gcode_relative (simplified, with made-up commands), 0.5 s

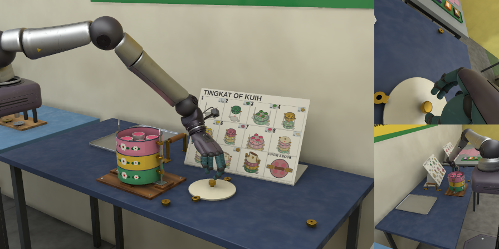R 444 -540 65, 0 0 -100, -25 -97 0, 33, tips 15 23 124, 23 71 125, 6 71 126, -10 40 66, -21 39 60. Base. Camera -689 -1319 659, 75 59 -30, 61 -79 -1

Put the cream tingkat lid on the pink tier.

G91 G1 X-0.3 Y0.4 Z-20.2
